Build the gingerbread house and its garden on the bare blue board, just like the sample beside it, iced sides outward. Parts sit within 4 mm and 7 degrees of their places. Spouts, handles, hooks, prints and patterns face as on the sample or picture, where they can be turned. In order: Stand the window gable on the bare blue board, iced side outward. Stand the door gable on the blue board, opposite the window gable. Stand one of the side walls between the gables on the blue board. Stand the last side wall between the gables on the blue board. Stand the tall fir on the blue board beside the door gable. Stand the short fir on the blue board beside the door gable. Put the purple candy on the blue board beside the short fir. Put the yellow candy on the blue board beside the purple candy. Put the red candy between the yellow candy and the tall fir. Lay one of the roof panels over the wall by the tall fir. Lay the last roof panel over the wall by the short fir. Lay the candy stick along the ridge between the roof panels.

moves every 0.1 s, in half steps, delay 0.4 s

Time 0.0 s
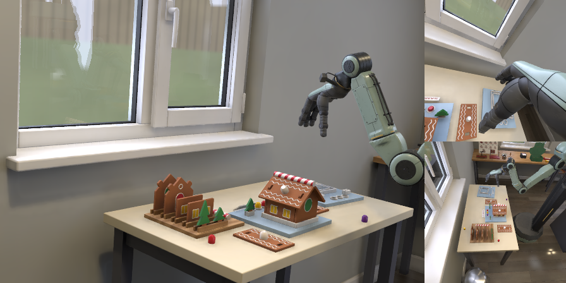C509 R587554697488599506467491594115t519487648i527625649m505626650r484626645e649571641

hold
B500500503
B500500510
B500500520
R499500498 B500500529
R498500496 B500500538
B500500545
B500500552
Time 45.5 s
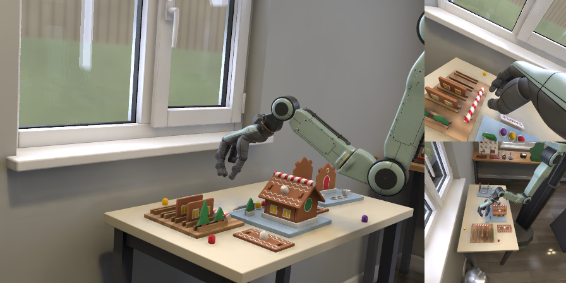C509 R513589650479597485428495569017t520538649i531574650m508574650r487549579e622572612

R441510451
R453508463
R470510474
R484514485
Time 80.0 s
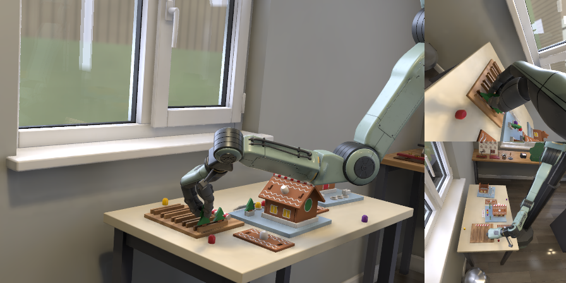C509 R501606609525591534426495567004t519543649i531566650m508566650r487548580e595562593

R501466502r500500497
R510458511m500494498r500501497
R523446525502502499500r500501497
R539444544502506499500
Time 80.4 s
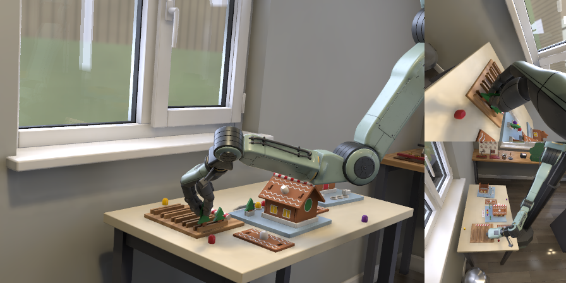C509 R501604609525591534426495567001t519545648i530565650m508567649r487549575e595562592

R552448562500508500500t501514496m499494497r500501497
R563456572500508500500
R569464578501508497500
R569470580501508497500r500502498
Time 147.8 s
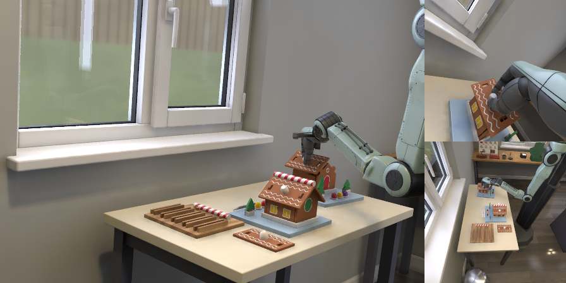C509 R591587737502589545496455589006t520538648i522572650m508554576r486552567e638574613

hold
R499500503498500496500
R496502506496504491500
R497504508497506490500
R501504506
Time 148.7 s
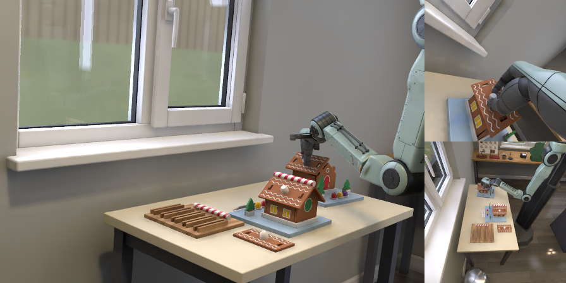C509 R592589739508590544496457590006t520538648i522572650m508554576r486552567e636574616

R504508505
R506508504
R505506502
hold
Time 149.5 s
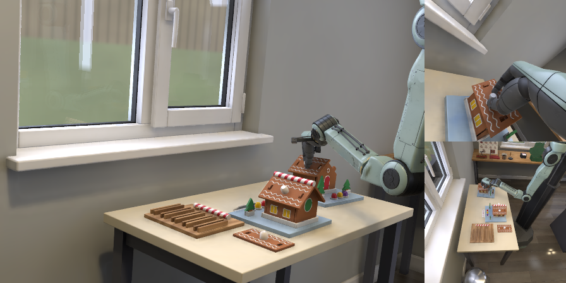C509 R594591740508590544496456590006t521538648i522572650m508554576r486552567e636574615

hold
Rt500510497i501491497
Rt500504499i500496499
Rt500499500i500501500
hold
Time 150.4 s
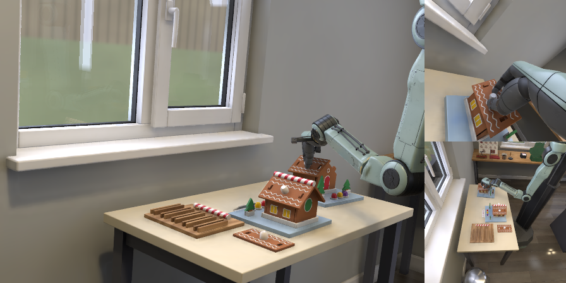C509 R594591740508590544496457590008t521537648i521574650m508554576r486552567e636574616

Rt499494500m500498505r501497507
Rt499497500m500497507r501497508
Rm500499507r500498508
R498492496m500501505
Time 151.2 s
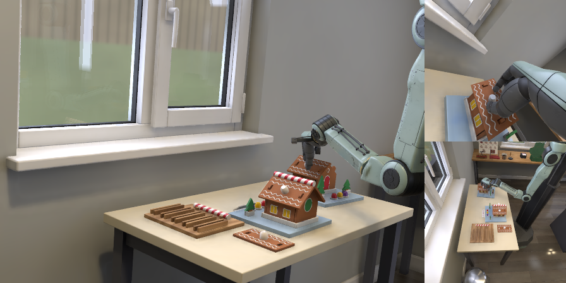C509 R594591740508590544496456590018t520530648i520582650m508552585r486548578e636574615

R467464418496502506500
R464472406494502510500
R464480402491502513500m500500501
R464486402490504516500
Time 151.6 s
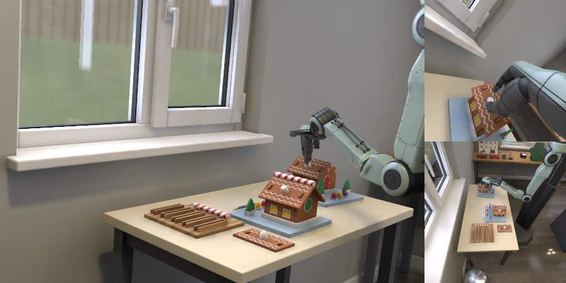C509 R589583731507590543497457590018t520530648i520582650m508552589r486548580e637574613

R464490402489504519500
R462492403487504519500
R461494401487504519500
R463496400487502519500
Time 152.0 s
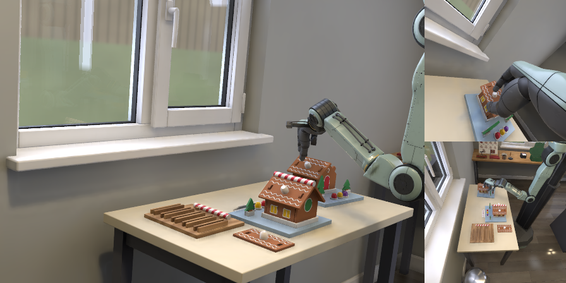C509 R581578710499592539503461592017t520530648i521582650m508552589r486548580e641575606

R463496400486502518500
R463500400486504518500
R463502400486504518500
R465504399486502518500
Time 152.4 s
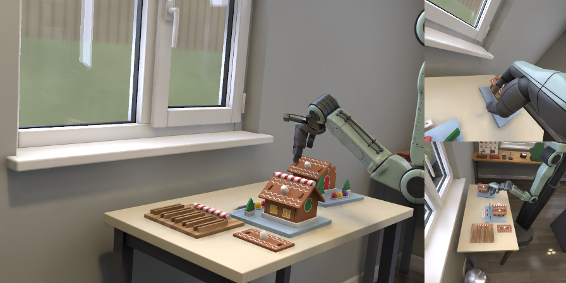C509 R573577688486594532510470595017t520530648i521582650m508552590r486548580e646575602

R468506400486502518500
R469512399484504519500
R471516398484504519500
R474522399486502518500
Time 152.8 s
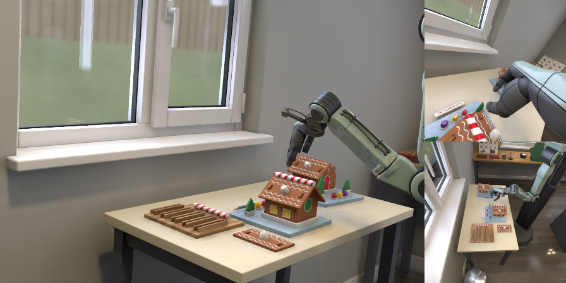C509 R565576668476594525516478596017t520530648i521582650m508552590r486548580e649575602

R474528399486502518500
R477536400487502515500
R477544402490502511500
R477552407492500506500
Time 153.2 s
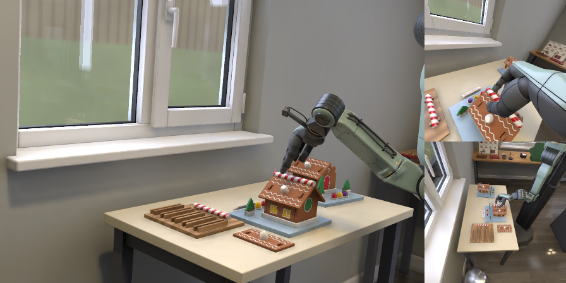C509 R558580643462591517521491597017t520530648i521582650m508552590r486548580e652574604

R475558410
R475562421496500502500
R477564433
R482562453
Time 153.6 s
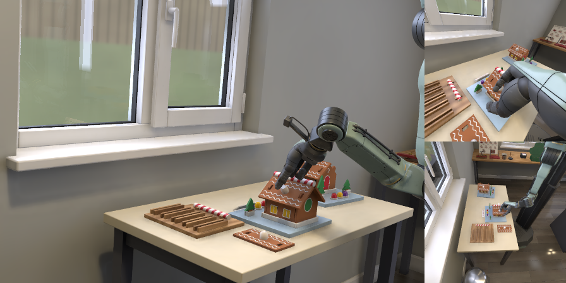C509 R553589622455588512524499597017t520530648i521582650m508552590r486548580e651574607

R483554470497498499500
R489542486
R491532495
R496522500
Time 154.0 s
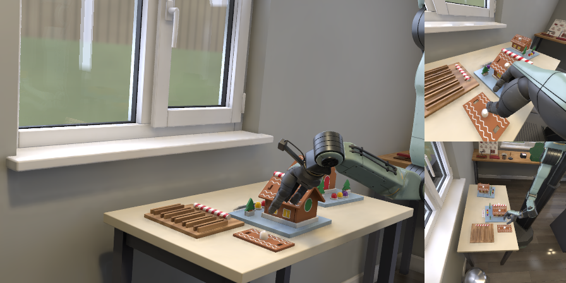C509 R548602607454588512524499597017t520530648i521582650m508552590r486548580e646575606

R496512502
R498508501
hold
R500502500
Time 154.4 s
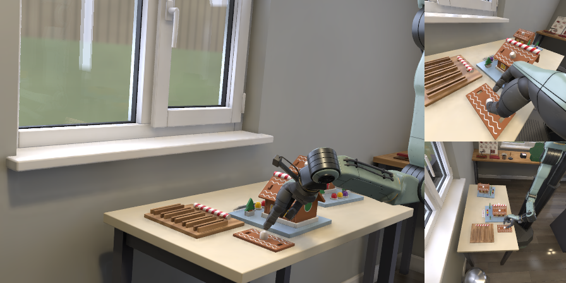C509 R546610605454588511524500597017t520530648i521582650m508552590r486548580e645575605

hold
hold
R497508499
R495516498
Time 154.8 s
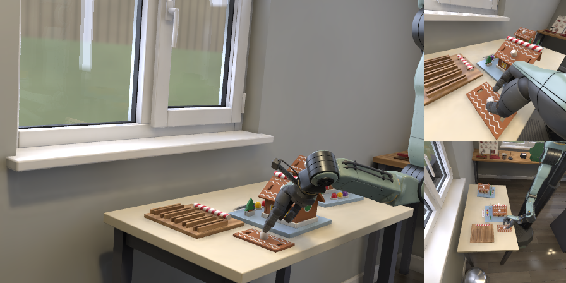C509 R546611606454588511524500597017t520530648i521582650m508552590r486548580e645575605

R493520499500498500500
R493520499
R496518500
R496514500
hold
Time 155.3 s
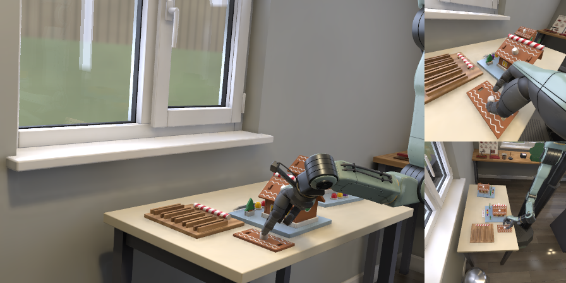C509 R545614605454588511523500597017t520530648i521582650m508552590r486548580e645575605

hold
hold
Rt500503500i500497500
Rt500504500i500496500
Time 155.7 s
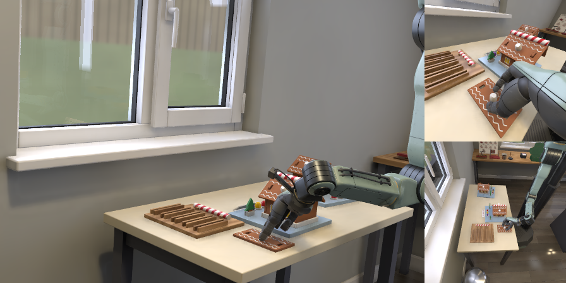C509 R544617605454588510523500597017t520530648i521582650m508552590r486548580e645575605

Rt500504500i500496500
Rt499504500i500495500
Rt499504500i500495500
Ri501495500
Rt500504500i500497500
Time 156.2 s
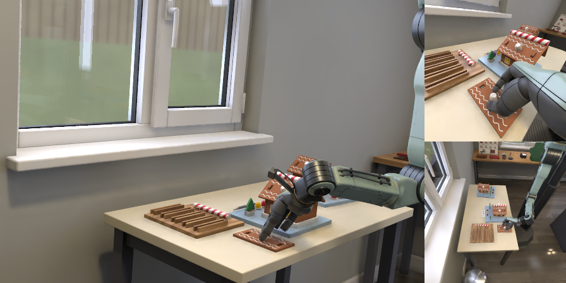C509 R544617605454588510523500597012t520534648i521578650m508552590r486548580e645575605

Rt501503499i501496499m500500499r500500499
Rt501508497i501492497m500500497r500500497
Rt501512497i502488496m500500496r500500496
R500494500t501512497m500500496
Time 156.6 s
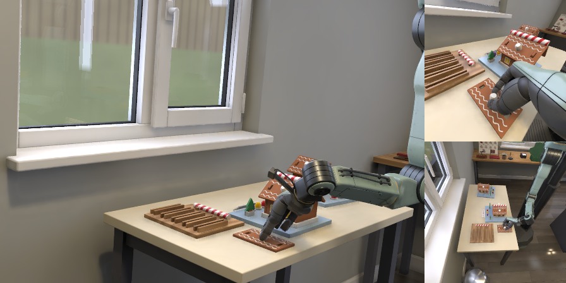C509 R544617605454588510523500597007t519537649i521575651m508552590r486548580e645575605

R500482500m500500496r500500497
R501468502m500500496r500500497
R500456504i501489497m500500496r500500497
R497442517m500500496r500501497
R496426533m500500496r500501497
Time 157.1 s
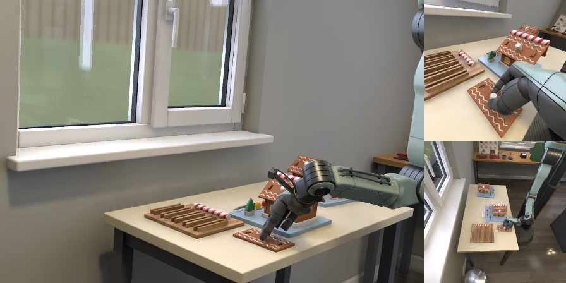C509 R544616605454588510523500597006t519538648i522573650m508552585r486548576e645575605

R500420551
R503420565t502511497m500501497r500501497
R508426576
R516434583
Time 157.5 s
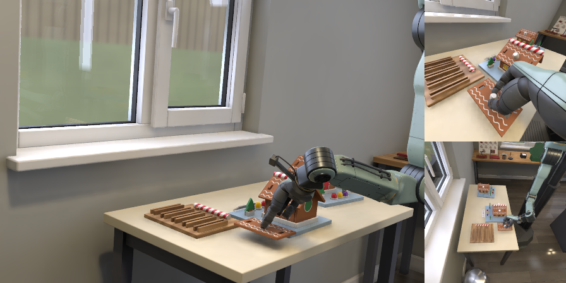C509 R544605608454588510522501597006t519538648i521573650m508553580r486549572e644575604

R523442589m500501499r500502499
R526446592
R531452592
R536460594
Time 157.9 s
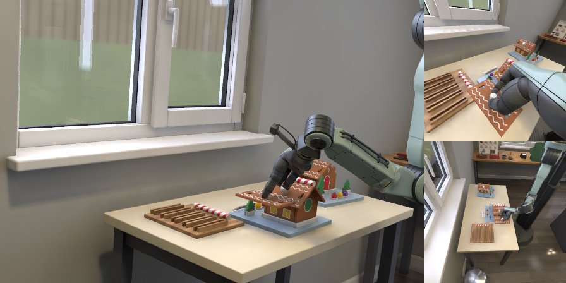C509 R545588623454588509522501597006t520538648i521573650m508554577r486550569e645575604

R540466592
R541470589
R542474587
R541478585
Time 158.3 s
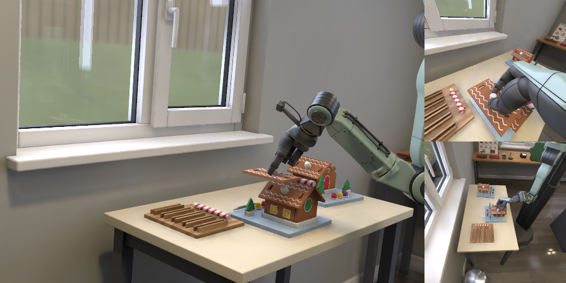C509 R550577640454588509522501598006t520538648i521573650m508554576r486552568e646575604

R542482582
R543484581
R543486581
R542490578499502503500
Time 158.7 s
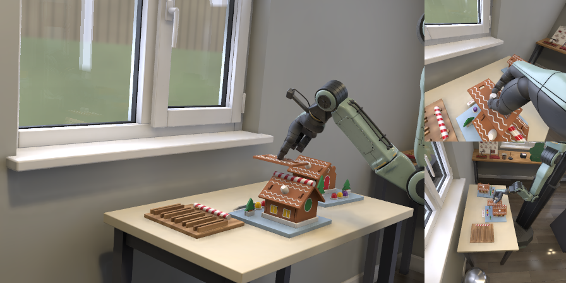C509 R559570660454588509522501598006t520538648i521573650m508554576r486552568e647575603

R539492572497504508500
R540494570495504509500
R542496569494504510500
R542496569491504513500
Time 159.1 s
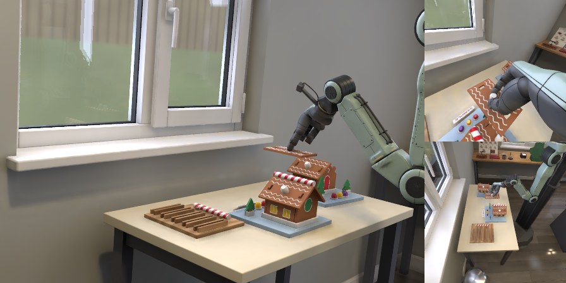C509 R570566680454588509522501598006t520538648i521573650m508554576r486552568e643575604

R542496569492504515500
R545500571490504516500
R548500577490502516500
R553502583487504515500
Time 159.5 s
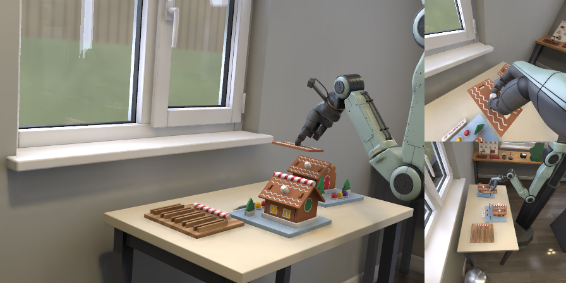C509 R578565696447585506524508597006t520538648i521573650m508554576r486552568e639575610

R558506590485504516500
R560510593484504517500
R560512593484504517500
R560514593484506517500
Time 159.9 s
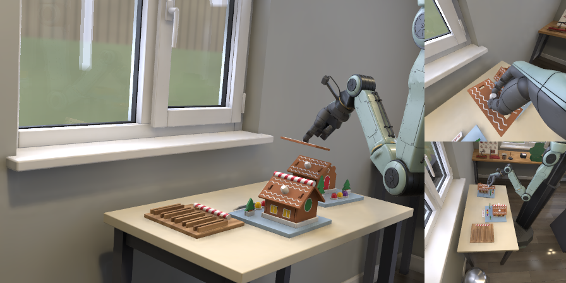C509 R588564712437578500523519595006t520538648i521573650m508554576r486552568e638573622

R561520590484506517500
R559526587483504515500
R555532582484504512500
R550538576485504510500
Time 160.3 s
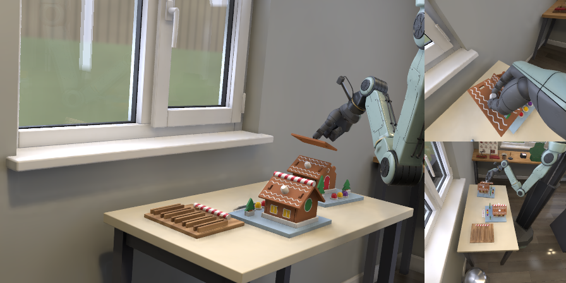C509 R599566729428569492522533592006t520538648i521573650m508554576r486552568e641570635

R545548567486504509500
R533556551491504504500
R517558527495504503500
R503550507
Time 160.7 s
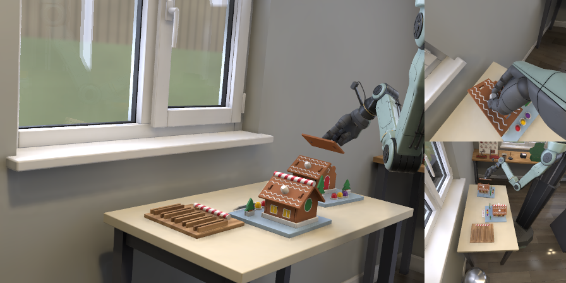C509 R612571749420558485519548586006t520538648i521573650m508554576r486552568e647563651

R491536495
R487524491
R491514491
R495508494
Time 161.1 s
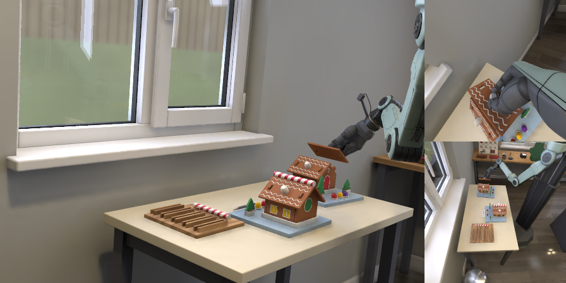C509 R619583760416552482517556581006t520538648i521573650m508554576r486552568e652558660

R496506497
hold
hold
hold
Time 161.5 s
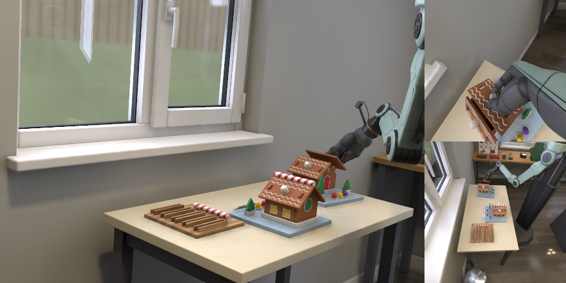C509 R617588759417552483518556581006t520538648i521573650m508554576r486552568e650560657

R497500499
R496500500504500503500
R493502499
R494506496
R494506496
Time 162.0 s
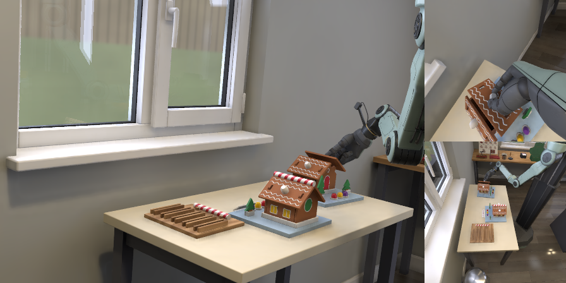C509 R617589758417553483518556581006t520538648i521573650m508554576r486552568e650560657

R496508495
R496508495
R496508495
R496506495
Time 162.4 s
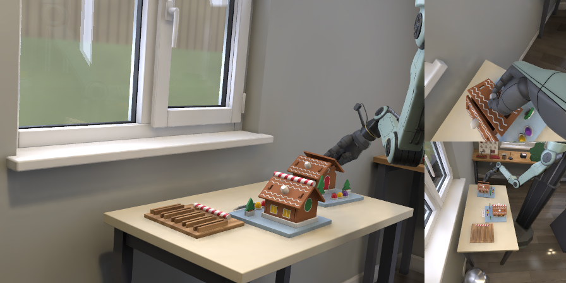C509 R616590758416552484518554582006t520538648i521573650m508554576r486552568e650561656

R495506494
R496506495
R496506495
R496504497
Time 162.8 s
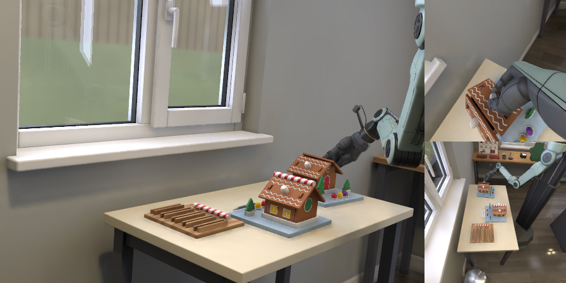C509 R615592757416552484518555582006t520538648i521573650m508554576r486552568e649561655

R497502499
hold
hold
hold
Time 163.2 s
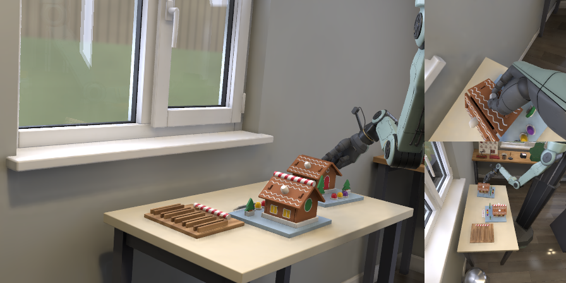C509 R614593756416552484518554582006t520538648i521573650m508554576r486552568e649562654

hold
hold
hold
Rt501510497
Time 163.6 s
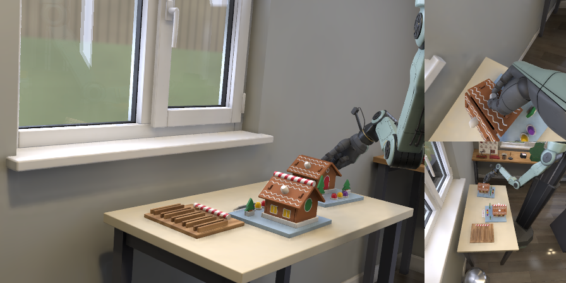C509 R613593756416552484518555582006t520538648i521573650m508554576r486552568e649562654

Rt500505499i501495499
Rt500499500i500501500
hold
Rt500499500
Rt500499500i500500499
Rt500498500i499501500
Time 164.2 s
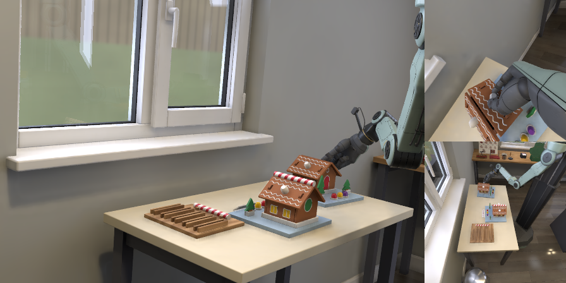C509 R613593756416552484518555582007t520538648i521574650m508554576r486552568e649562654

Rt500495500i499506500m500500501r500499501
Rt500495500i499507500m500498505r500498505
Ri499505500m500496507r500497508
Rm500499505r500497508
R505494502m500500503r500499506
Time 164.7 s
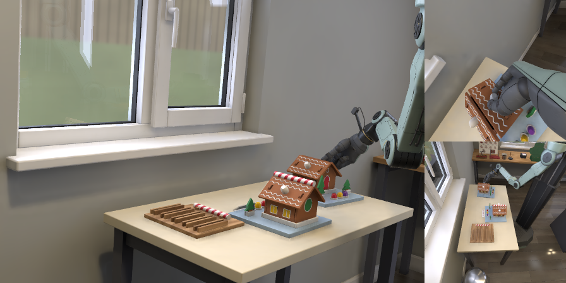C509 R613593756416552484518555582012t519534648i521577650m508554576r486552568e649562654

R515486504m500500503r500500504
R522474505m500500503
R526462503m500500503
R517454485m500500503
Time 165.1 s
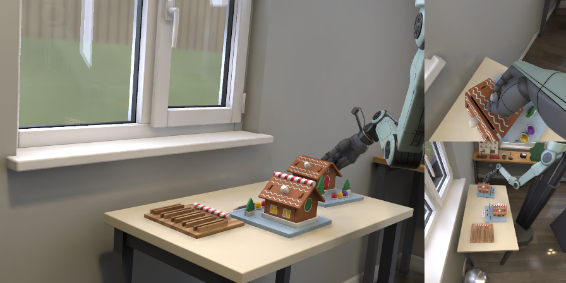C509 R614593756416552484518555582017t519531648i520582650m508552583r486548577e649562654

R498450459m500500503
R473456435502502499500
R453464421505502497500m500501502
R437476415507504497500
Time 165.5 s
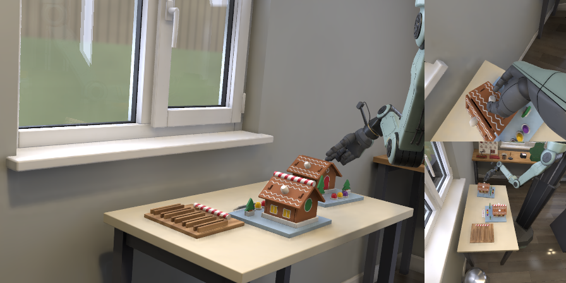C509 R619585756416552484518554582017t519531648i520582650m508551586r486549579e651561655

R428486415509506496500
R425496418508508494500
R422500420509508491500
R421502423511508490500
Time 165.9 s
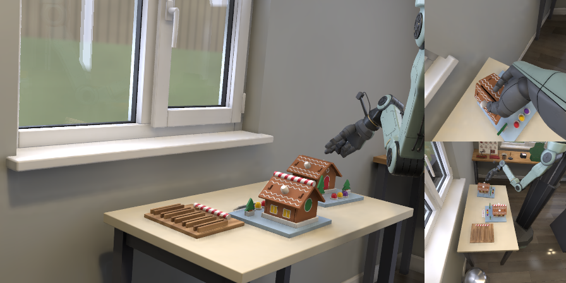C509 R610577740417555488522551583017t519531648i520582650m508552589r486549579e646568641

R422506426509508491500
R425508432509508491500
R430508438509508491500
R434508441507506492500
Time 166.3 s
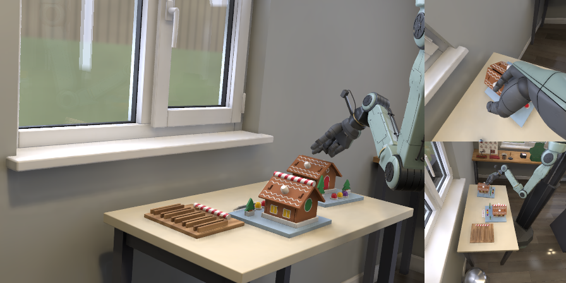C509 R595577725420560497530543585017t519531648i520582650m508552589r486549579e642573626

R436508444505506493500
R437508448505506493500
R439508447506506490500
R439508447506506490500
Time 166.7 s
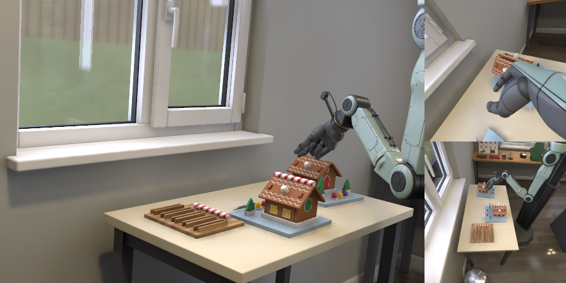C509 R578579709426567508540534585017t519531648i520582650m508552589r486549579e642575607

R437510448505506491500
R436510446505506491500
R434510445504508489500
R431512444504508489500
